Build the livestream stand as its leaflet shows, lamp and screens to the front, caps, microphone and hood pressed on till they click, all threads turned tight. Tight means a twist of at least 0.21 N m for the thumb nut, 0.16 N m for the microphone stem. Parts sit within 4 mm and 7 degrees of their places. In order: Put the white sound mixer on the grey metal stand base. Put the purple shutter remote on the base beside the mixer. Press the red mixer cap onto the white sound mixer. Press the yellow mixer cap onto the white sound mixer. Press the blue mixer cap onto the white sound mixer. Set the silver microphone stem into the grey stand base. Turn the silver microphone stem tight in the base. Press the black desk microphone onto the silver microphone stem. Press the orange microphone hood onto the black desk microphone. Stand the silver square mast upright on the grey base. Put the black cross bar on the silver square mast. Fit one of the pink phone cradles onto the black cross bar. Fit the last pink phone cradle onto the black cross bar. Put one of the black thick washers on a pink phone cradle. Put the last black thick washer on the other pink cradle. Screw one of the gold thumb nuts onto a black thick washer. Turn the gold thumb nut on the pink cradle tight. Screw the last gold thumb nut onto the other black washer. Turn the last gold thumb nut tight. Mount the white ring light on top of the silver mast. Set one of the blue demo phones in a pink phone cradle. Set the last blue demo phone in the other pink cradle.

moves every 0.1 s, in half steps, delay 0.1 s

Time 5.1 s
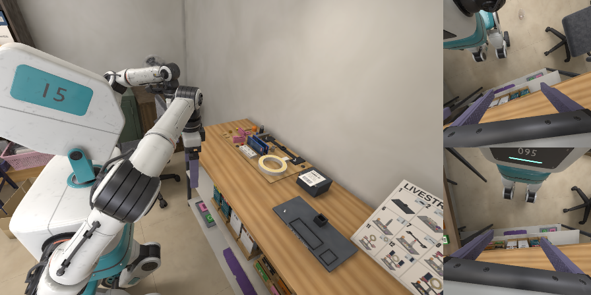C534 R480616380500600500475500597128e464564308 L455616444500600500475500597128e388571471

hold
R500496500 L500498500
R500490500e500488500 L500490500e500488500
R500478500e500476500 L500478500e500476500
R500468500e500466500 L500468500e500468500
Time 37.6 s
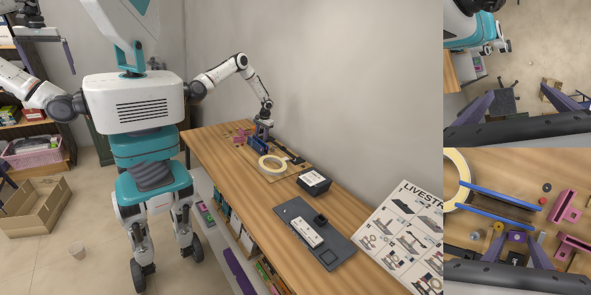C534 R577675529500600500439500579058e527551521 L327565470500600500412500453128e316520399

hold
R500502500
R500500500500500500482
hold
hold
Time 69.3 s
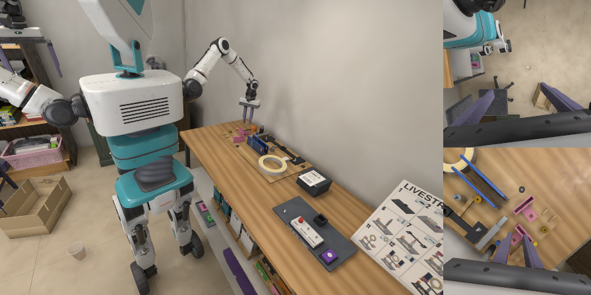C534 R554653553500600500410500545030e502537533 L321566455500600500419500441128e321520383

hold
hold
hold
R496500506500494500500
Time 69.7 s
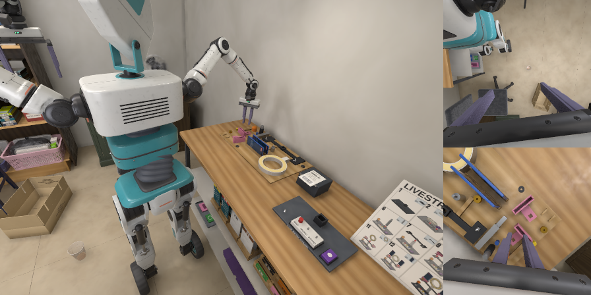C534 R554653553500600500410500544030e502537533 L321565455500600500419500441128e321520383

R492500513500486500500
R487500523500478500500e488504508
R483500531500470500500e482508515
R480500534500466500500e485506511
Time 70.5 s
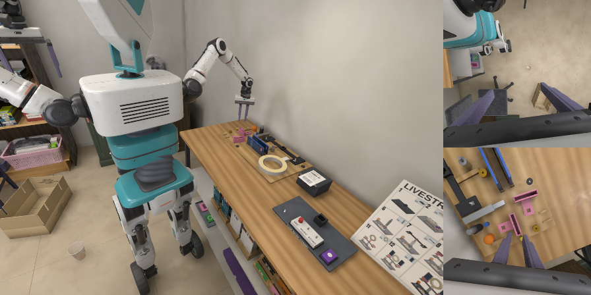C534 R548654564500600500400500506030e498538535 L321565455500600500419500441128e321520383

R482520534500466500500e487524519
R483540531500470500500
R485554524500476500500
R492552513500486500500
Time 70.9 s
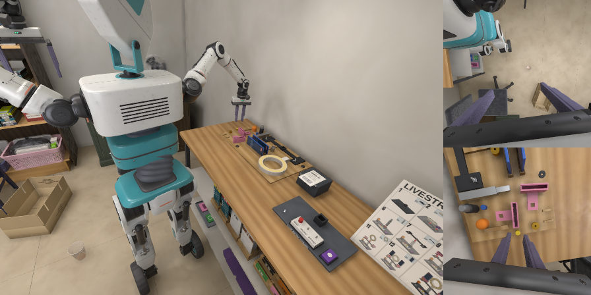C534 R544660572500600499402500481033e496543539 L321566455500600500419500441128e321520383

R498538505
R500518500
R500504500
hold
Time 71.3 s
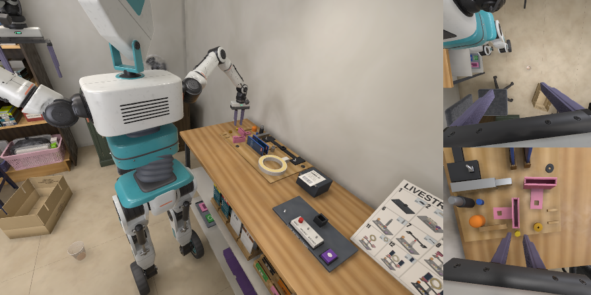C534 R543667573500600499403500477033e499548540 L321565455500600500419500441128e321520383

hold
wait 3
R500512500
R500526500503500501500
R500536500
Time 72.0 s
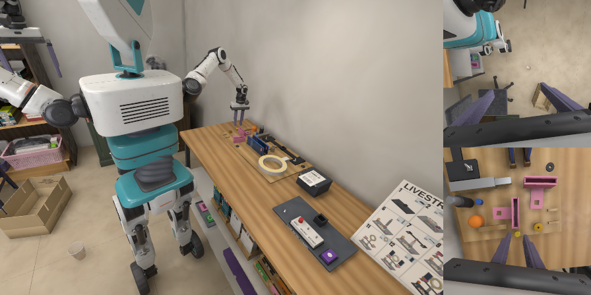C534 R543669573500600500403500477033e499549541 L321566455500600500419500441128e321520383

R497540499
R499534498
R500524500
hold
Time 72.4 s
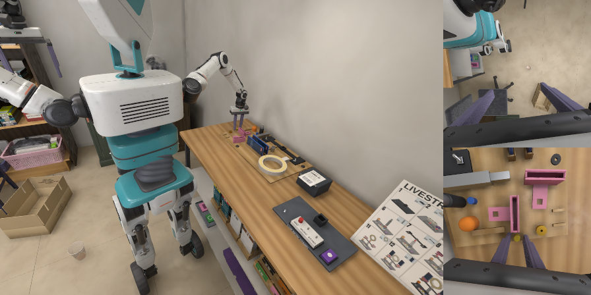C534 R543677573500600500403500477033e502554541 L321565455500600500419500441128e321520383

R500502500
R500500500500500500476
hold
hold
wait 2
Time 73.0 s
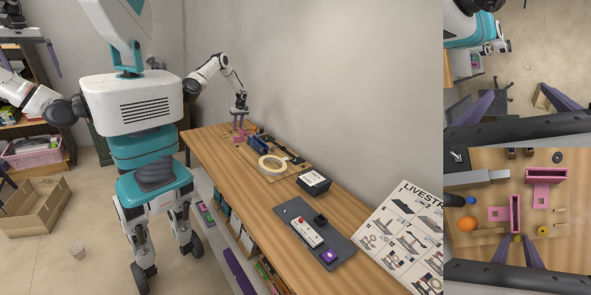C534 R543677573500600501403500477033e502555541 L321565455500600500419500441128e321520383

hold
hold
hold
R500482500
R501458497
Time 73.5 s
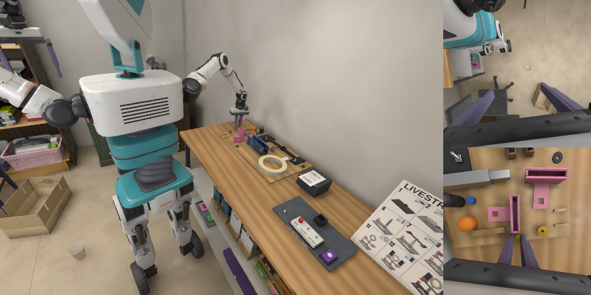C534 R543677573500600501403500477017e502555541 L321565455500600500419500441128e321520383

R504434492500502500500
R506418485500504500500
R510414480498506501500
R514420474498508501500
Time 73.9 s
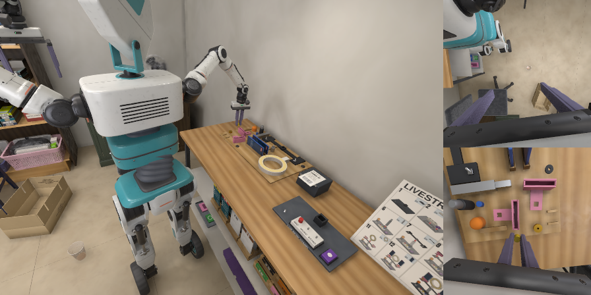C534 R544664571500600501402500478017e499545539 L321566455500600500419500441128e321520383

R511440477498506501500
R507462485498504501500
R504484492
R502496499
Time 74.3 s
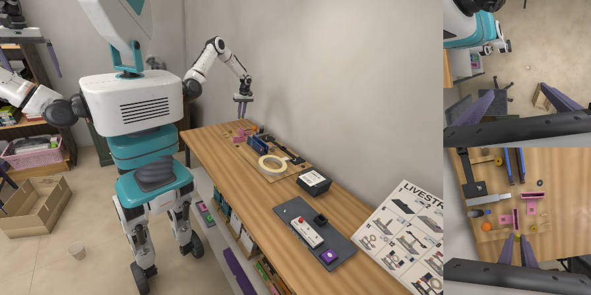C534 R546650566500600501401500483017e496536535 L321566455500600500419500441128e321520383

hold
hold
hold
B500500496
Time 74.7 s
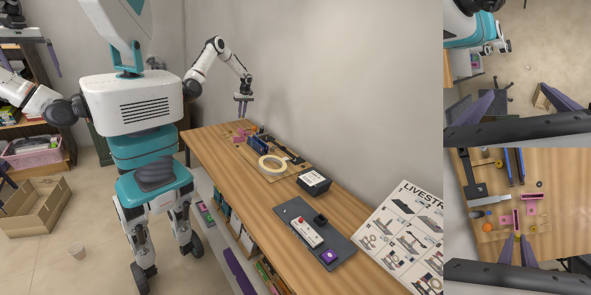C534 R546649566500600500401500483017e496536535 L321565455500600500419500441128e321520383

B500500488
B500500479
R502502499 B500500471
L501500502 B500500463
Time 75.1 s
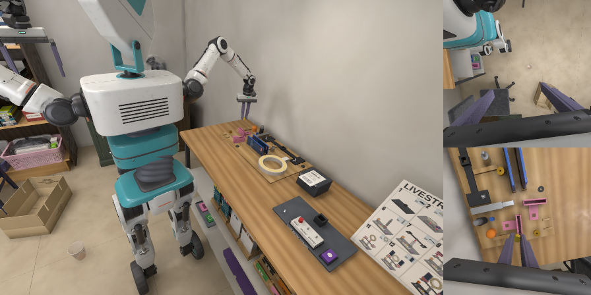C534 R553649561500600500401500488017e500536533 L323566460500600500417500445128e320520387

R501500497 B500500455
B500500449
R502500499 B500500443
B500500437
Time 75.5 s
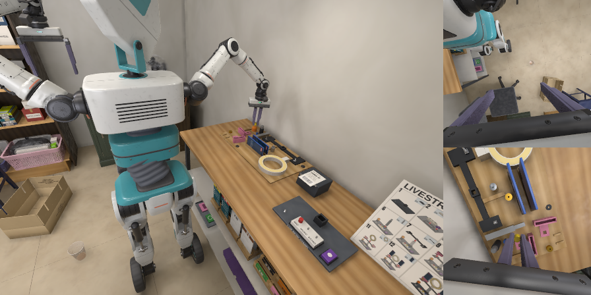C534 R571649541499600500400499502017e513536522 L329566475500600500409500458128e315520402

L501500502 B500500432
B500500428
R502500499 B500500425
B500500422
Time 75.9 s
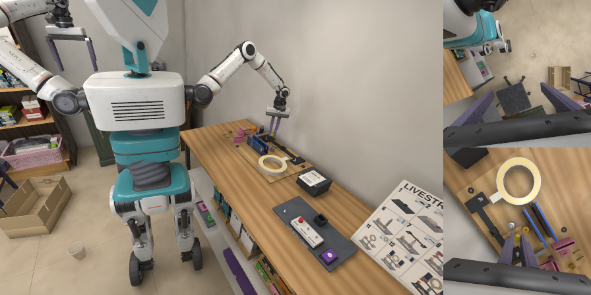C534 R592650507500600500403499524017e531536502 L341566496500600500402500478128e312520426

B500500420
B500500420
B500500421
R498500499498500499500 B500500422
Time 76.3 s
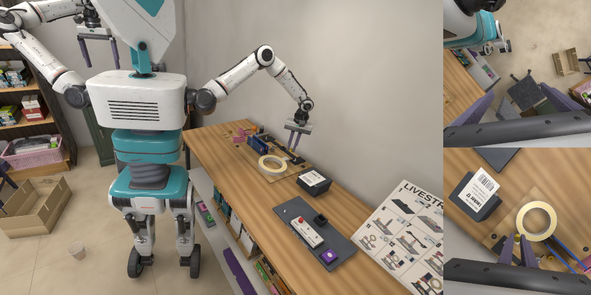C534 R606650464500600501412499547017e546536474 L361566515500600500400500503128e316520455

B500500424
B500500427
B500500431
B500500435
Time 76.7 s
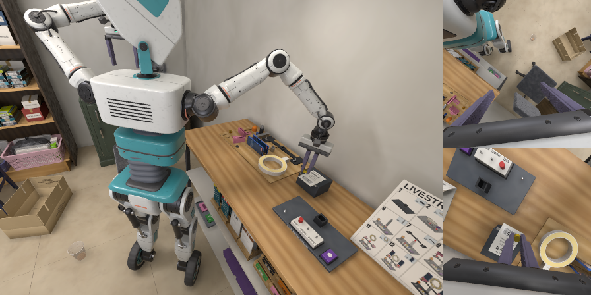C534 R610650422500600500425500566017e554536446 L383566529500600500403500526128e325520481

B500500440
R501500502 B500500447
B500500454
L498500500 B500500461
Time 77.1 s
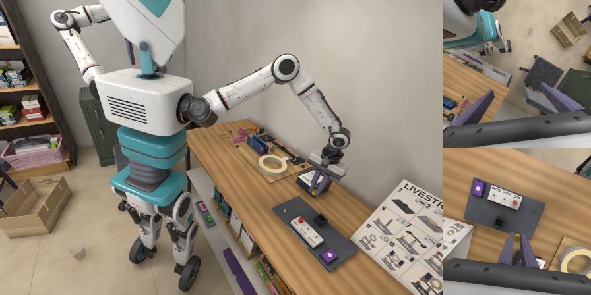C534 R606650390500600500438500579017e555536422 L401566535500600500410500543128e337520499

B500500469
R500500502 B500500477
B500500485
R500498502 L498500500 B500500493
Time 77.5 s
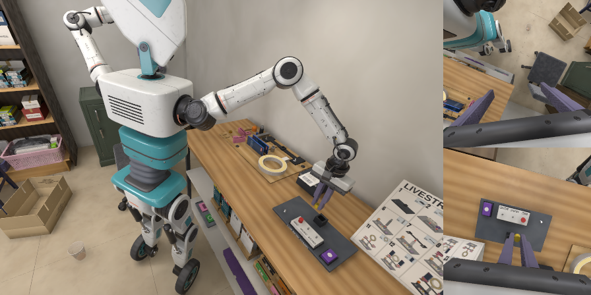C534 R602650374500600500446500584017e554536409 L411565537500600500414500551128e344520508

R500498502
hold
hold
hold
